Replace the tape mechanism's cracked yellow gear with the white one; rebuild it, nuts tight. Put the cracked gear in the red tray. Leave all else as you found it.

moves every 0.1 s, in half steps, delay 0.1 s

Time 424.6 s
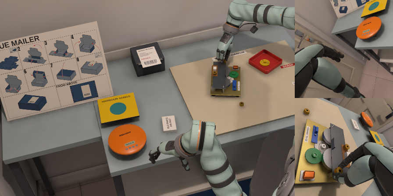C546 R556790577501600500424501435004t513527604i514550606m506537559e622727547 L499758434500600500592500460080t513510603i518411604m503411605e549770387

R504496499501600502500m500500497
R504496499501588502500
R503498497501574502500
R503498497500568500500t501507498m500500498
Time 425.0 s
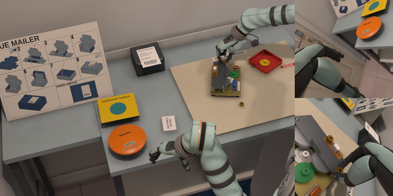C546 R556790577501600500400501501003t513528604i514551606m506537556e637716547 L499758434500600500592500460080t513510603i518411604m503411605e549770387

R504496492500566500500e510488499
R502496493501566502500e521538487
R503496497501570502500m500501498e519562481
R504496499503582501500
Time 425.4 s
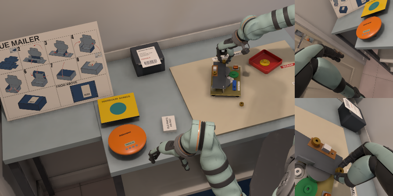C546 R556790577501600499413501549003t512528604i514551606m506537554e640714547 L499759434500600500592500460080t513510603i518411604m503411605e549770387

R504496499502596499500
R502496499502604499500
R502496499502602499500
R501496497504590499500
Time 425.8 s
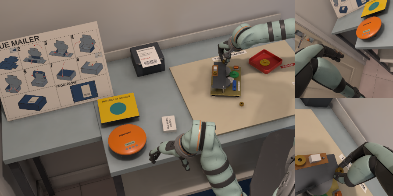C546 R556790577500600499464501593004t513528604i514551606m506538552e637729543 L499758434500600500592500460080t513510603i518411604m503411605e549770387

R501496497504574499500
R503496497502554499500
R503496497500536500500
R503496497499518498500
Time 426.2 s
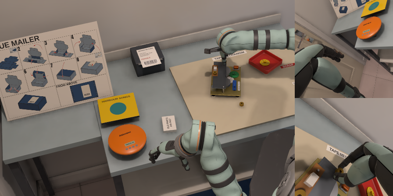C546 R556790578500600500519500598004t513527604i514550605m506538552e626740540 L499758434500600500592500460080t513510603i518411604m503411605e549770387

R501496497501506497500
hold
R503496495t501507498i501490497
Rt501504499i500493498
